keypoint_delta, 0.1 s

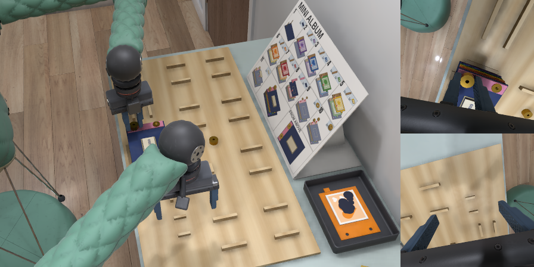R -50 933 668, 0 100 0, -97 0 -23, 110. L -200 995 990, 0 100 0, 93 0 37, 24. Camera 1065, -1 72 69, 100 2 0

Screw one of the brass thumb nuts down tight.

R500500500 L500500500479501491522501510
